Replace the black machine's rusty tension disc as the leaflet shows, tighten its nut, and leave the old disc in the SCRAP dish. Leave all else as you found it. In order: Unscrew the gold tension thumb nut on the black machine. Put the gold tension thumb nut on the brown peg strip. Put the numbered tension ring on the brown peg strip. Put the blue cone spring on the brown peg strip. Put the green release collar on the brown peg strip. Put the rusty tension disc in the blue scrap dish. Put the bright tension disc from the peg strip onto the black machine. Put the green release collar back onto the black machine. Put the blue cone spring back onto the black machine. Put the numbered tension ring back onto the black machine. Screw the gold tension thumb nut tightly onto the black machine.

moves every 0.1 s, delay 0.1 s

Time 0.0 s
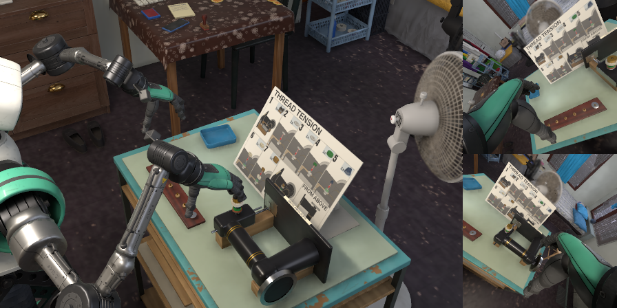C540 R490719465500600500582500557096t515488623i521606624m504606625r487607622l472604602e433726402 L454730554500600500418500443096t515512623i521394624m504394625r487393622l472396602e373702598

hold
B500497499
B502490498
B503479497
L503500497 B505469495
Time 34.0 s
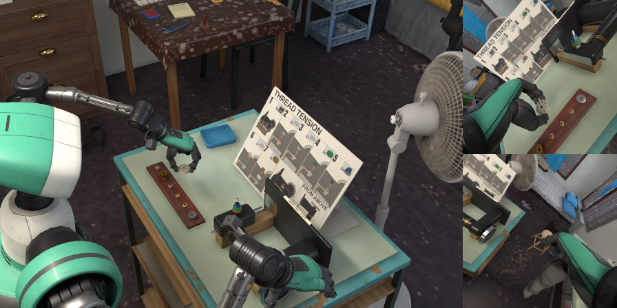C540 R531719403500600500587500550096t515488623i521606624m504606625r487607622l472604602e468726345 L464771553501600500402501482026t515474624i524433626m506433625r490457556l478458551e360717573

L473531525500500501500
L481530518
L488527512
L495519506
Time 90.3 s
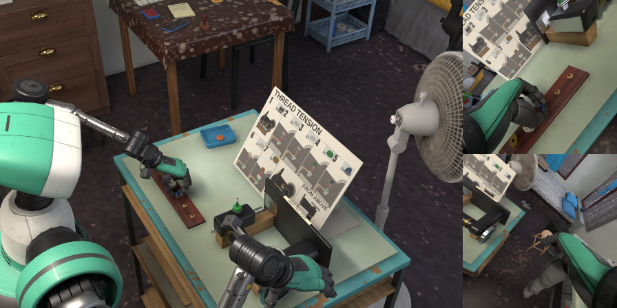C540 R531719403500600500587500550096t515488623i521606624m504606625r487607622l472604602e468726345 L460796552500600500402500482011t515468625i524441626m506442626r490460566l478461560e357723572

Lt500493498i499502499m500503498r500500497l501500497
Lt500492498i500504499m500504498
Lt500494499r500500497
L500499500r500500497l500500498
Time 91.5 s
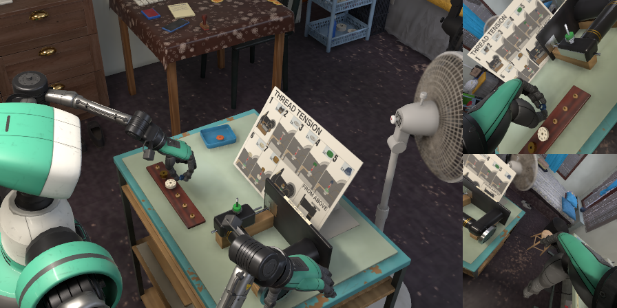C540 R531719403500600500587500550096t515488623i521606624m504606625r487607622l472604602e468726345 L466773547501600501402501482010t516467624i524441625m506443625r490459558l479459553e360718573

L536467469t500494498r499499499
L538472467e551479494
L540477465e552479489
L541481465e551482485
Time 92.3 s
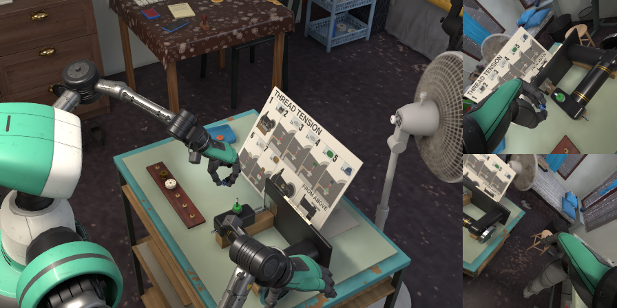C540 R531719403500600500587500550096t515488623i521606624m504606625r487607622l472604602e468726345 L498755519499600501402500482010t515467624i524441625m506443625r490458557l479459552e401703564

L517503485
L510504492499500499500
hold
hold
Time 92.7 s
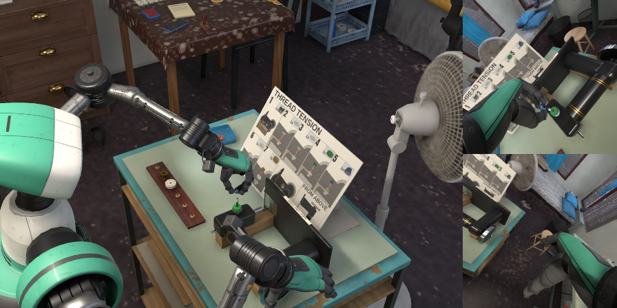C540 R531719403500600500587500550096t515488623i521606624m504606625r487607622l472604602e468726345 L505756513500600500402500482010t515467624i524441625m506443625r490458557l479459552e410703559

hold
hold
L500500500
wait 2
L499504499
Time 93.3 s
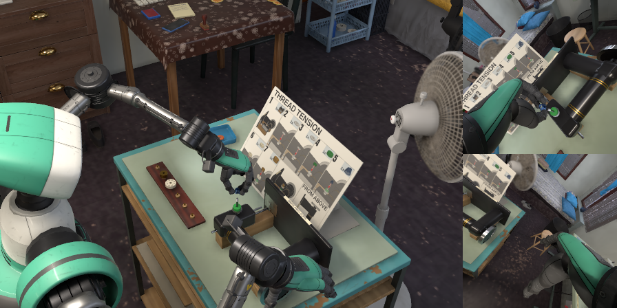C540 R531719403500600500587500550096t515488623i521606624m504606625r487607622l472604602e468726345 L505756514500600500402500482010t515467624i524441625m506443625r490458557l479459552e410703559

L499509499
L500512500
L500511500
L500509500
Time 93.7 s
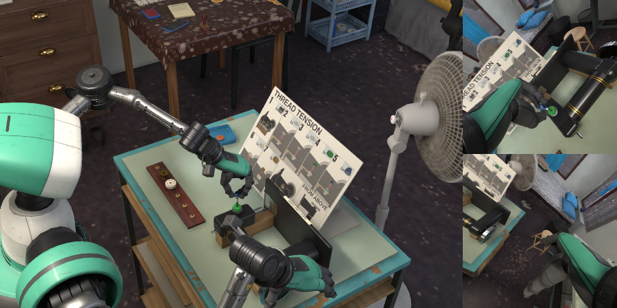C540 R531719403500600500587500550096t515488623i521606624m504606625r487607622l472604602e468726345 L505759513500600500402500482010t515467624i524441625m506443625r490458557l479459552e411705559

L501506501
L501504502
L500503501
hold
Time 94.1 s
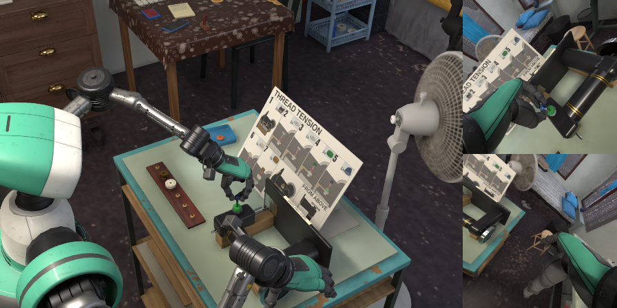C540 R531719403500600500587500550096t515488623i521606624m504606625r487607622l472604602e468726345 L505762514500600500402500482010t515467624i524441625m506443625r490458557l479459552e411706559

hold
hold
L500503500t499494499i499504499
L499508500
L499513499
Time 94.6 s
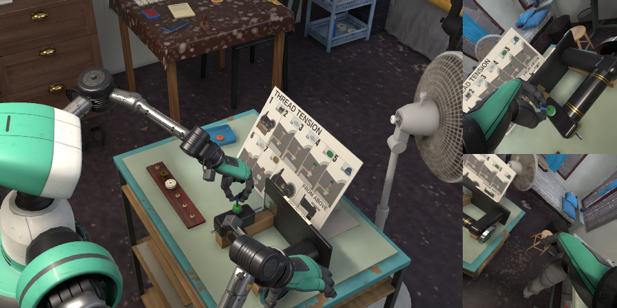C540 R531719403500600500587500550096t515488623i521606624m504606625r487607622l472604602e468726345 L505763514500600500402500482010t515467624i524441625m506443625r490458557l479459552e411707560

L500515500t500495499i499503499m500502500e501503500
L500513500t500499500i500501500m500501500
L500507500t500501500i500499500m500499500
Lt500501500i500498500
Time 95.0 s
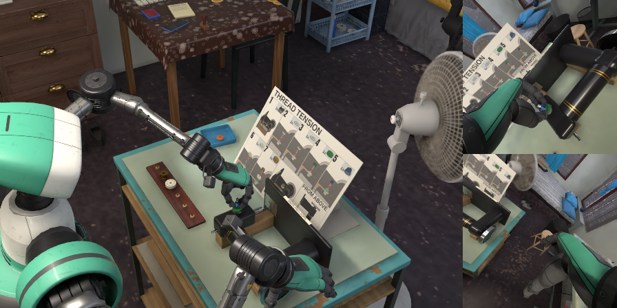C540 R531719403500600500587500550096t515488623i521606624m504606625r487607622l472604602e468726345 L505768514500600500402500482010t514468625i524441626m506443625r490458557l479459552e411708560

Lt500502499m500497500
L499503500t500502500i500497500m500496501
L499503500500501501500t500506500i500494500m500491501r500500501l500500501
Lt501504500m500489502r500500502l500501502
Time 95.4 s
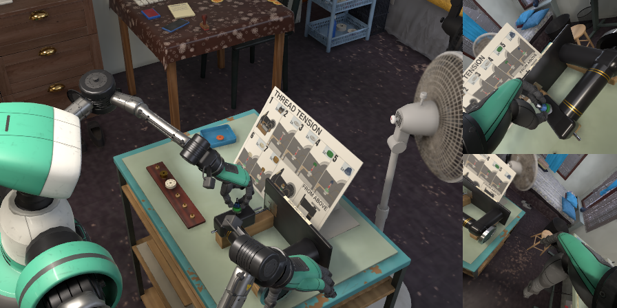C540 R531719403500600500587500550096t515488623i521606624m504606625r487607622l472604602e468726345 L505769514501600500402501482015t514470624i524438625m506442624r490458557l479459552e412708560

Lm501488502r501503504l500502505
Lm501494501r500501506
Lm501500500l500500503
Lm500503500r500499503l500500503
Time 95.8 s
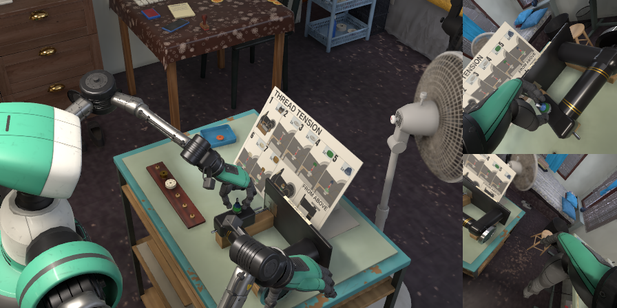C540 R531719403500600500587500550096t515488623i521606624m504606625r487607622l472604602e468726345 L505769514500600500401500483026t515473624i524433626m506430626r490460563l478461557e412709560

Lr500500502
L500499500
L500498500r500500501l501500501
Lr500500501
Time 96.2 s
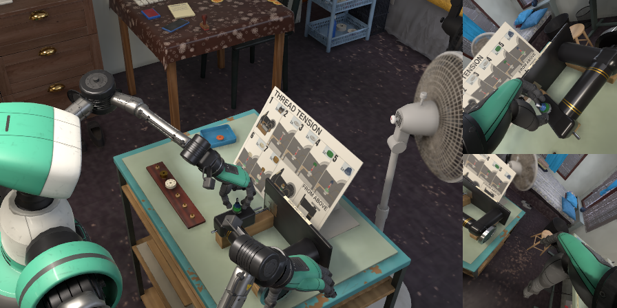C540 R531719403500600500587500550096t515488623i521606624m504606625r487607622l472604602e468726345 L505769514500600500401500483025t515474624i524433626m506433626r490460565l478461559e412709560

hold
hold
L500494500t500506500i500494500m500494500
L500487500t500508500i500491500m500491500
L500477500
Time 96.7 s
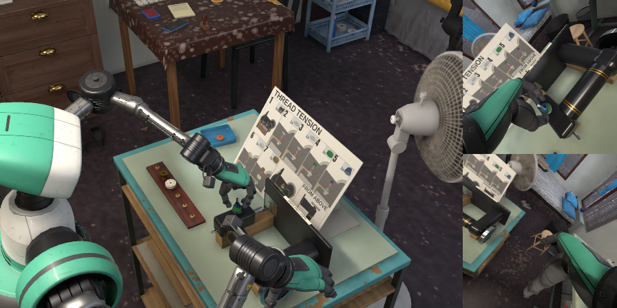C540 R531719403500600500587500550096t515488623i521606624m504606625r487607622l472604602e468726345 L505767513500600500401500483030t515476624i524431626m506430626r490460566l479461559e412708560

L498471501
L494475505
L488485512
L477494522e474497515
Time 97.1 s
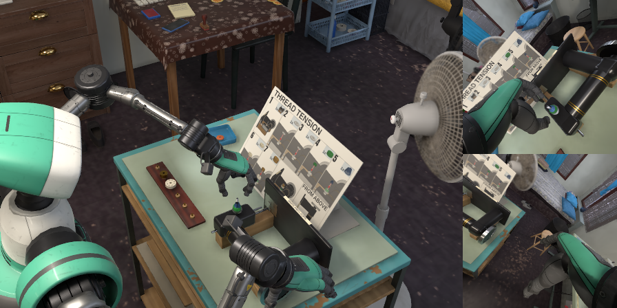C540 R531719403500600500587500550096t515488623i521606624m504606625r487607622l472604602e468726345 L503757515500600500401500483042t515481624i524425626m506424626r490460566l479461559e409705560

L468500530e463501520
L462505536e456507521
L460510538e451510520
L460512539e449512516
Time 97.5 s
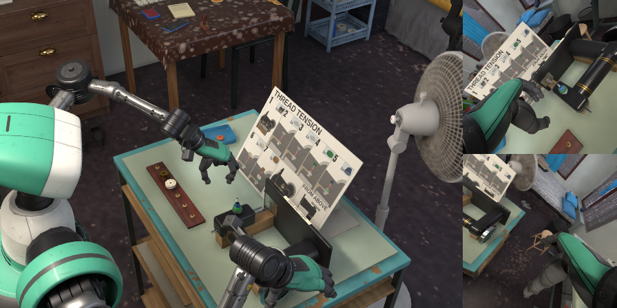C540 R531719403500600500587500550096t515488623i521606624m504606625r487607622l472604602e468727345 L490758528500600500402500483042t515481624i524424626m506424626r490460566l479461559e395706567

L460514538e448514512
L460517537
L461519537
L462522537
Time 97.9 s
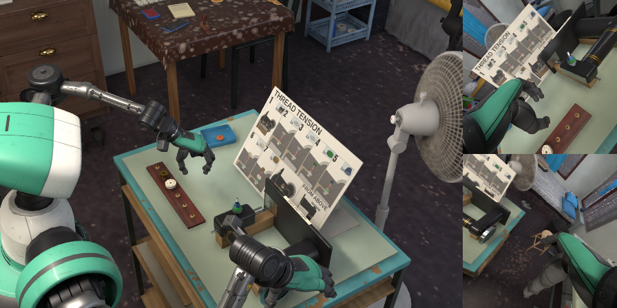C540 R531719403500600500587500550096t515488623i521606624m504606625r487607622l472604602e468726345 L473764544500600500401500483042t515481624i524424626m506424626r490460566l479461559e373711573

L464524535
L467529532
L471532528
L478532521
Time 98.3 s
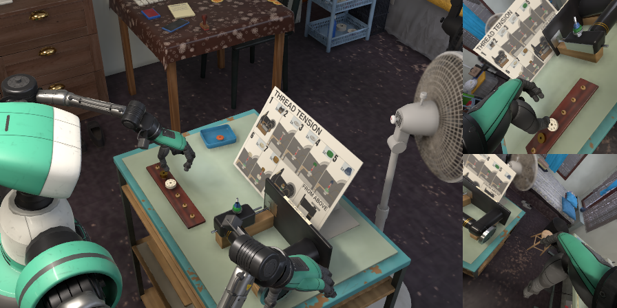C540 R531719403500600500587500550096t515488623i521606624m504606625r487607622l472604602e468726345 L458775558500600500401500483042t515481624i524424626m506424626r490460566l479461559e353719571

L486528513
L494521507
L498514502
L500506500
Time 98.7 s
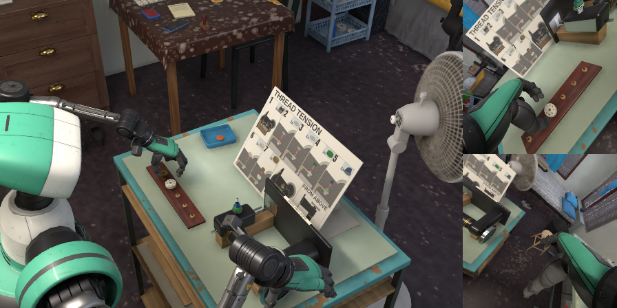C540 R531719403500600500587500550096t515488623i521606624m504606625r487607622l472604602e468726345 L453786563500600500401500483042t515481624i524424626m506424626r490460566l479461559e346722569

hold
hold
hold
L500500500
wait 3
L500504500
L500510500
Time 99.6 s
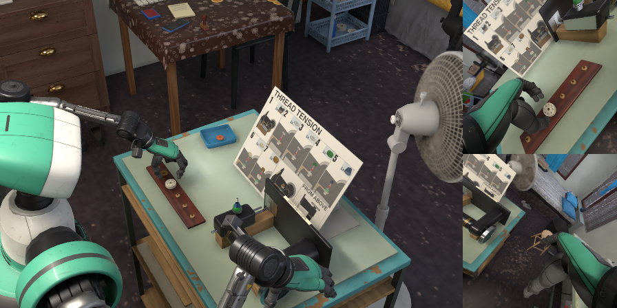C540 R531719403500600500587500550096t515488623i521606624m504606625r487607622l472604602e468726345 L453787563500600500401500483042t515481624i524424626m506424626r490460566l479461559e346723569

L500516500
L500518500501499500500t500497500i500503500m500503500
L500516500t500491500i500509500m500509500
L500510500500500499500t500498500i500501500m500501500
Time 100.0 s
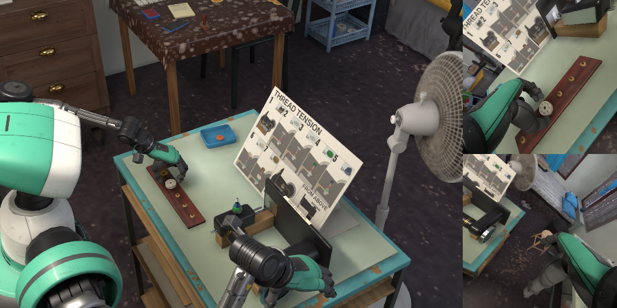C540 R531719403500600500587500550096t515488623i521606624m504606625r487607622l472604602e468726345 L453793563499600500402499482041t515481624i524425626m506425626r490460566l479461559e348723570

Lt500493499i500503499m500503499r500500499l500500499
Lt500498501i500504500m500504500r500501500l500501500
Lt500497500i500505500l500500501
L500500500t500502500i500499500m500505500r500500501l500500501
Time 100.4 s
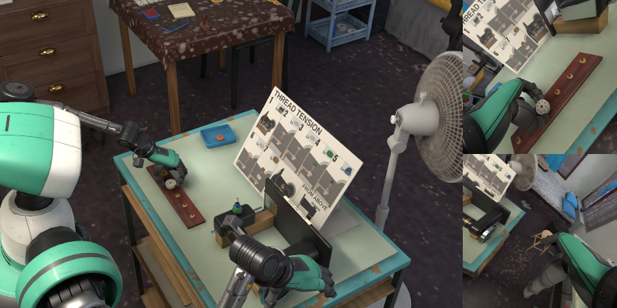C540 R531719403500600500587500550096t515488623i521606624m504606625r487607622l472604602e468726345 L453796563500600500402500482029t515474624i524430625m506430625r490460565l479461559e348724570

Lt500496499i500501499m500501499
Lt501490498i499503499m500502498r500499498l500500498
Lt501488497i499505499r500500497l501500497
Lt501492498
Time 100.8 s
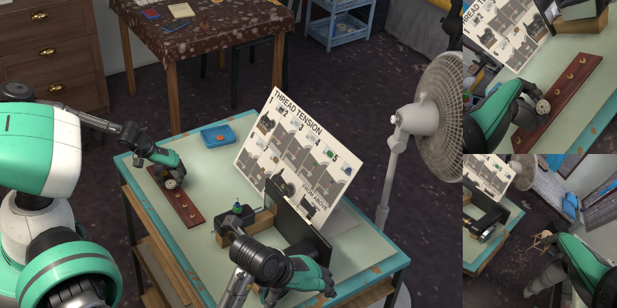C540 R531719403500600500587500550096t515488623i521606624m504606625r487607622l472604602e468726345 L453796563500600500402500482027t515474624i524431625m506433625r490460566l478461560e348724570

Lt501492498m500503499r500500497l501499497
Li500506499m500504499r500500497
L500498500t501491498l501500498
L500493500r500500497l500500498
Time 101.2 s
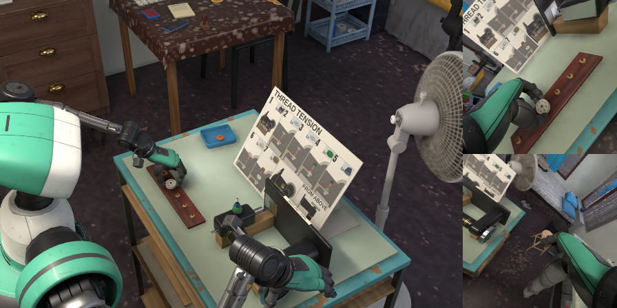C540 R531719403500600500587500550096t515488623i521606624m504606625r487607622l472604602e468726345 L453796563500600500402500482026t515473624i524431625m506433625r490460562l479460556e348724570

L500486500l500500498
L502473498t501490498r500500497l500500498
L505462495i499506499m500504499r500499497l500499498
L512454488t501489498i499507499l500499498
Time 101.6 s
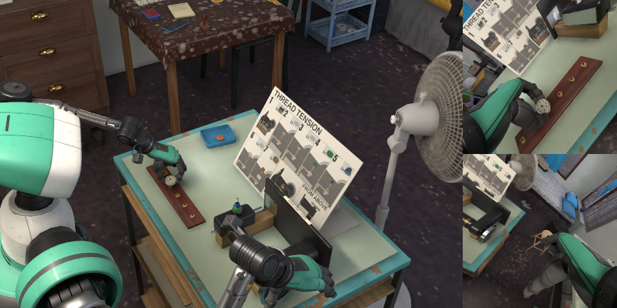C540 R531719403500600500587500550096t515488623i521606624m504606625r487607622l472604602e468726345 L454790563500600500402500482025t515473624i524431625m506433625r490460559l479460554e347723570

L519453481t501489497i499507498e520487506
L527457475t501488497i499508498m499505498r499499499l500499499e531482508
L531462471t502486497i499509498m499506499e539480507
L534469467m500506498r499499499
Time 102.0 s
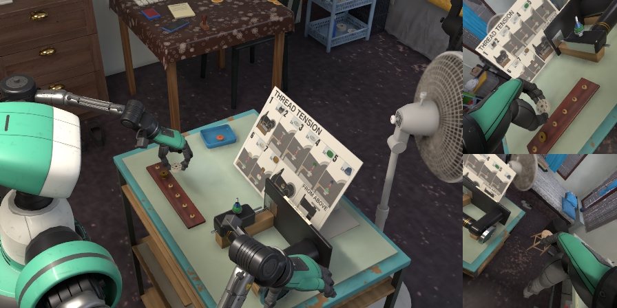C540 R531719403500600500587500550096t515488623i521606624m504606625r487607622l472604602e468726345 L461771555501600500402501482025t515472624i524432625m506433625r490459557l478459552e354718572

L536471465i498509498r500498499
L538476463
L539479462e552480493
L539483462e553480488
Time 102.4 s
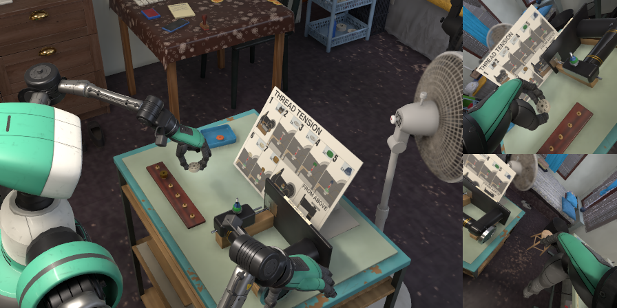C540 R531719404500600500587500550096t515488623i521606624m504606625r487607622l472604602e468726345 L476759541500600500402500482024t515472624i524432626m506434625r490457556l478458551e374710573

L540485462e552483484
L539489462e550487481
L537492463
L532495469
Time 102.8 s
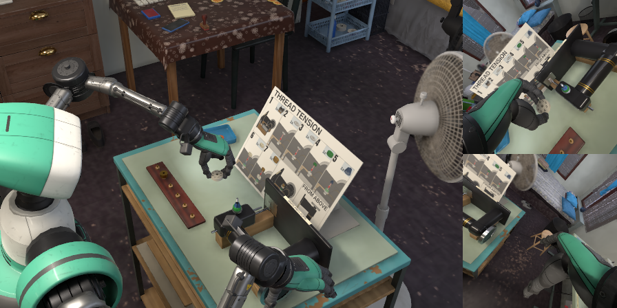C540 R531719403500600500587500550096t515488623i521606624m504606625r487607622l472604602e468727345 L493753525499600500402500482024t515472624i524432626m506434625r490457556l478458551e396703566

L525500475
L517503484
L509504492
L503503498t501487496m500504499
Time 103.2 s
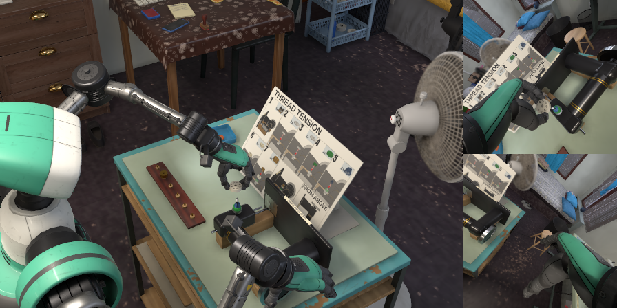C540 R531719403500600500587500550096t515488623i521606624m504606625r487607622l472604602e468726345 L504752514500600501402500482024t515472624i524432626m506434625r490457556l478458551e409702559

hold
hold
L500500500
hold
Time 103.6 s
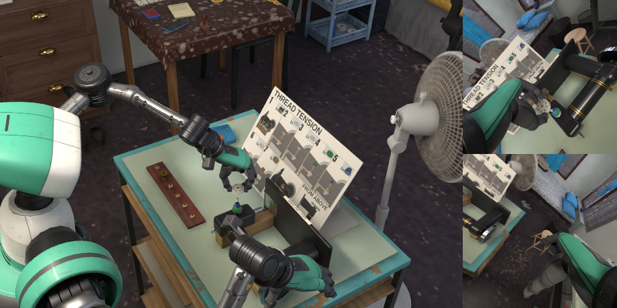C540 R531719403500600500587500550096t515488623i521606624m504606625r487607622l472604602e468726345 L505753514500600500402500482024t515472624i524432626m506434625r490457556l478458551e410702559

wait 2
L499506500
L498512500
L498516500e500502501
L500515501
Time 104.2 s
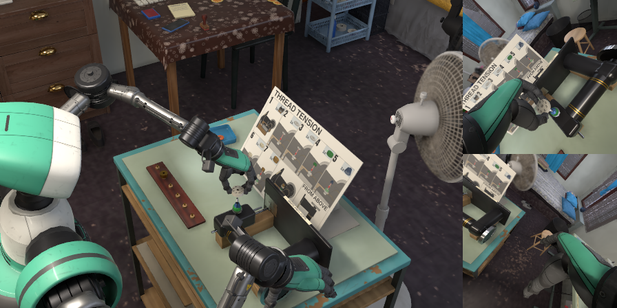C540 R531719403500600500587500550096t515488623i521606624m504606625r487607622l472604602e468726345 L505756513500600500402500482024t515472624i524432626m506434625r490457556l478458551e410703559

L501511501
L501507501
L500504501
hold
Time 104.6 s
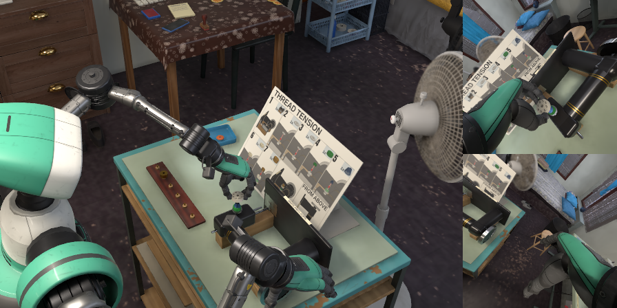C540 R531719403500600500587500550096t515488623i521606624m504606625r487607622l472604602e468726345 L505761514500600500402500482024t515472624i524432626m506434625r490457556l478458551e411705559

L500502500
hold
hold
hold
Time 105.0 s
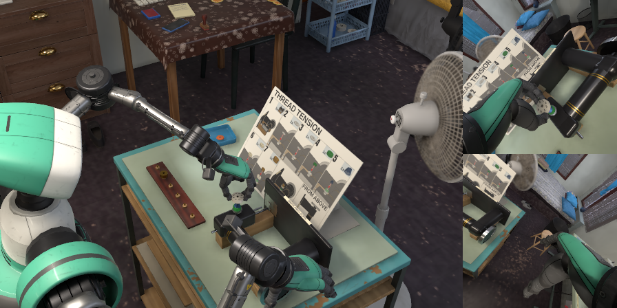C540 R531719403500600500587500550096t515488623i521606624m504606625r487607622l472604602e468726345 L505762514500600500402500482024t515472624i524432626m506434625r490457556l478458551e411705559

L499503500
L499507500t501490497i499507498m500503499
L499508500t500497500i500502500m500501500
L500507500t500501500i500499500m500499500
Lt500501500i500498500
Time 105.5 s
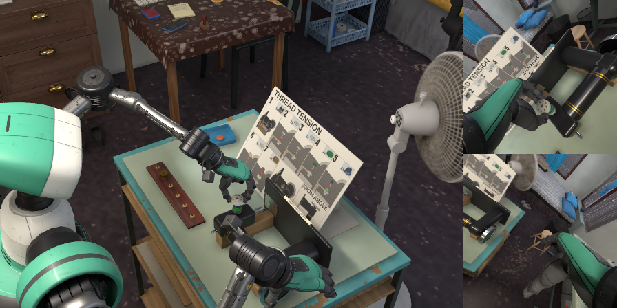C540 R531719403500600500587500550096t515488623i521606624m504606625r487607622l472604602e468727345 L505764514500600500402500482025t515473624i524432625m506434625r490457556l478458551e411706560

Lt500501500i500498500m500498500
Lt500502500i500498500m500497500
Lt500506500i500495500m500494500r500501501l500501501
Li500496500m500494500r500501502l500501504
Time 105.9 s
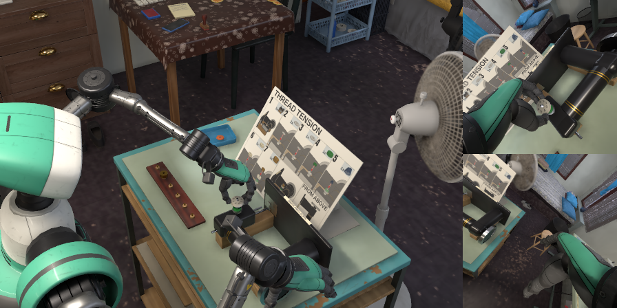C540 R531719403500600500587500550096t515488623i521606624m504606625r487607622l472604602e468726345 L505765514500600500402500482029t515475624i524429626m506432625r490457556l478458551e411706560

Lr500502506l500501503
Lr500501504l501501506
Lr500503504l501501504
L500499500r500501505l501501504
